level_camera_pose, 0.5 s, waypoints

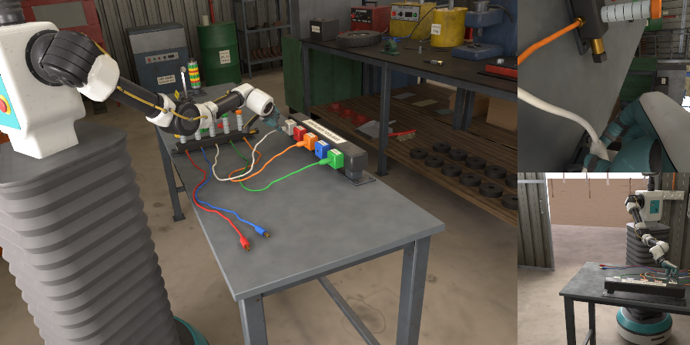R 32 540 1445, 61 74 29, -43 0 90, 1, tips 22 38 123, 15 62 125, 6 45 62, -10 43 56, -22 42 51. Base. Camera 1474, -4 44 89, 100 9 0
R508635611561574529457500590001t500500500i500500500m500500500r500500500l500500500 B500500500

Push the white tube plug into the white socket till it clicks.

R512634612563572529458500591000t500535480i509462479
